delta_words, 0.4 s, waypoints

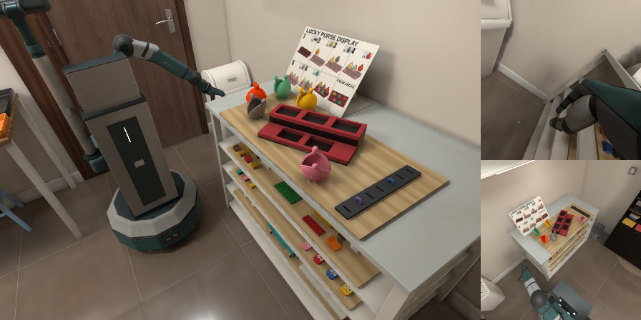R -191 769 1441, 1 100 0, 93 0 36, 4, tips 15 33 125, 15 61 125, 7 43 74. Base. Camera 1440, -6 63 77, 100 9 0

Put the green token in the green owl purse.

R right 1 down 99 tipaway 0 close 1t500500499i500500500m500500500 B500500500
